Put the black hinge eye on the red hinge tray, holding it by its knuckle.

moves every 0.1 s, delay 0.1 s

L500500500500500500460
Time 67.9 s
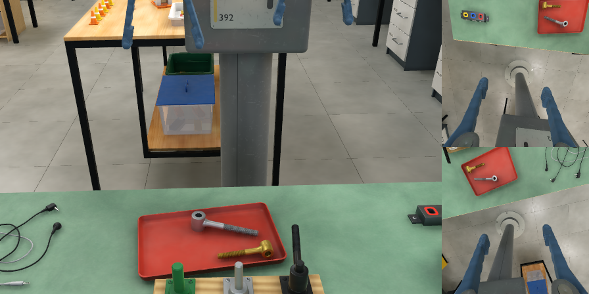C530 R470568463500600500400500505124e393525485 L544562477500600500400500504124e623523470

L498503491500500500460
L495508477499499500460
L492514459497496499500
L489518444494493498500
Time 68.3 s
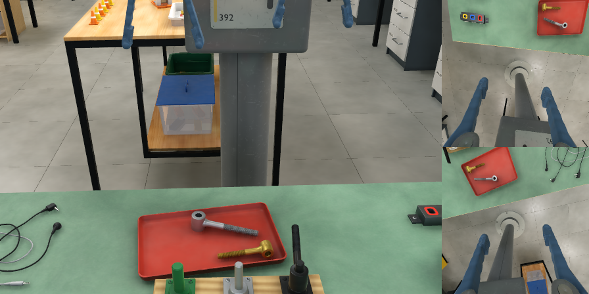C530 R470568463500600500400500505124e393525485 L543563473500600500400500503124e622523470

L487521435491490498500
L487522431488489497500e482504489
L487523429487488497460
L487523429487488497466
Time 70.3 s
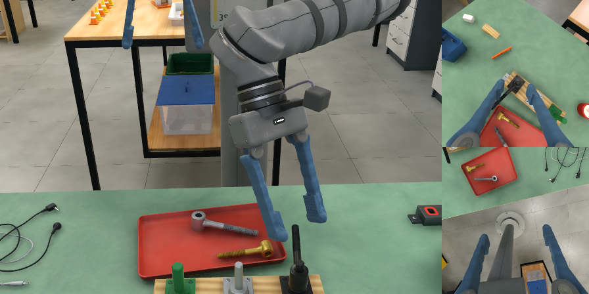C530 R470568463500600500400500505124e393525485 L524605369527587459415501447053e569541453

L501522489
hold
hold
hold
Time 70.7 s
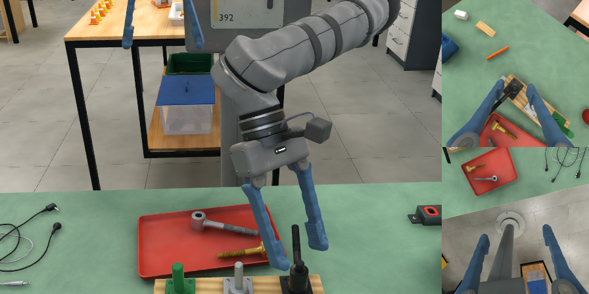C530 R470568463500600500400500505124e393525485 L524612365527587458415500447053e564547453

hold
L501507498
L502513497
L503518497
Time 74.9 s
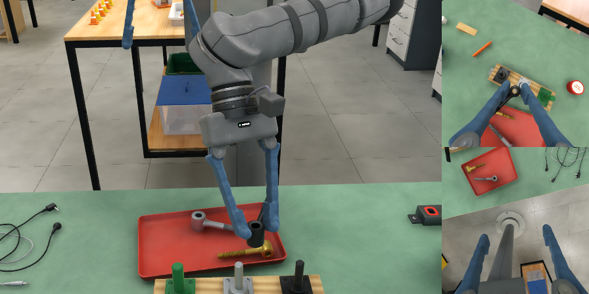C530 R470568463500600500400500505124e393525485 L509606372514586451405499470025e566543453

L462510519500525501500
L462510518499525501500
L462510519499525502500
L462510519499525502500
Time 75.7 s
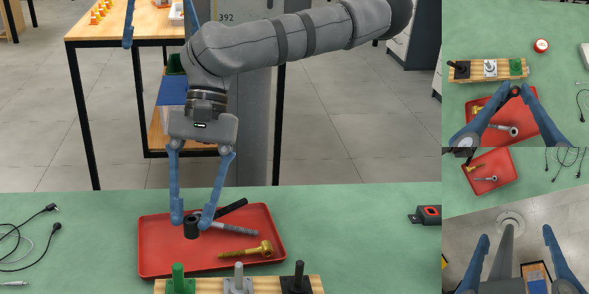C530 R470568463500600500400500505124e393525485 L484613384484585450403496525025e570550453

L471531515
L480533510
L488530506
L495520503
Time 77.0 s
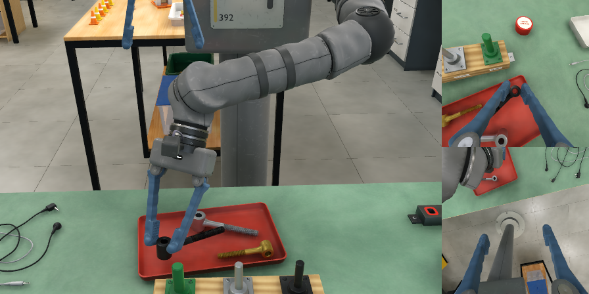C530 R470568463500600500400500505124e393525485 L473629390476584452408495539025e564561454

L500510500499500500500
L500509500
L499506500
hold
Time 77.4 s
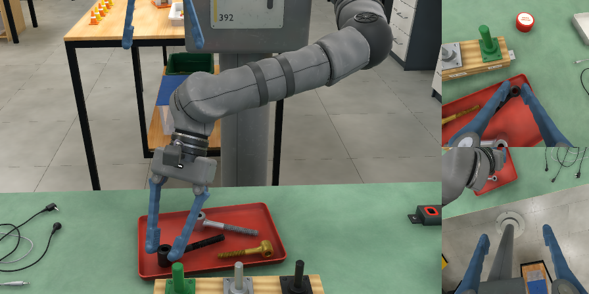C530 R470568463500600500400500505124e393525485 L473633390476584451408496539025e564564454

L500501501
hold
hold
L500501500
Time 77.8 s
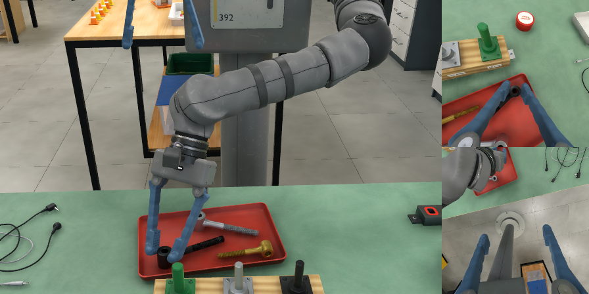C530 R470568463500600500400500505124e393525485 L473634390476584451408496539025e564564454

hold
L500501500500500500514
hold
hold
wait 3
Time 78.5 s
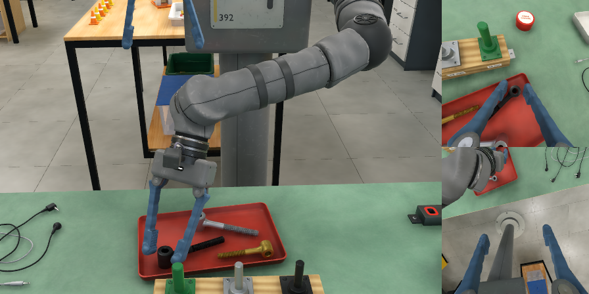C530 R470568463500600500400500505124e393525485 L473634390476584451408496539039e564564454

L500495500
L500485500
L501471502
L503457505
L505449509
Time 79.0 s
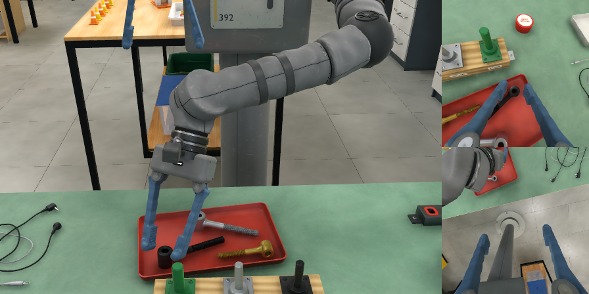C530 R470568463500600500400500505124e393525485 L473631390475584451408496539039e565562454

L507447513
L507452514e514471498
L507459513
L505470510
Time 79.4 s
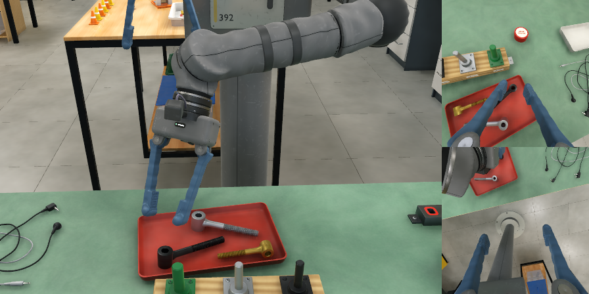C530 R470568463500600500400500505124e393525485 L475614393475583451408496539039e569551453

L503481506
L501492503
hold
hold
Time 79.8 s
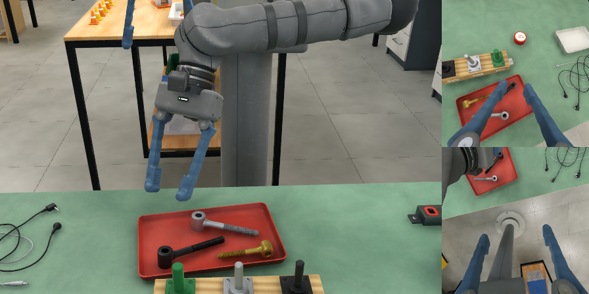C530 R470568463500600500400500505124e393525485 L476607396475583451408496539039e572547453

hold
hold
hold
hold
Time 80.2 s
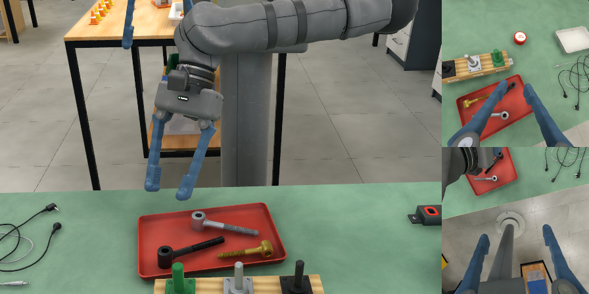C530 R470568463500600500400500505124e393525485 L476606396475584451408496539039e572547453

hold
hold
hold
hold
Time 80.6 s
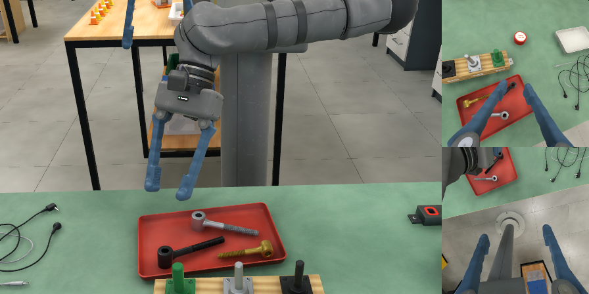C530 R470568463500600500400500505124e393525485 L476606396476584451408496539039e572547453

done
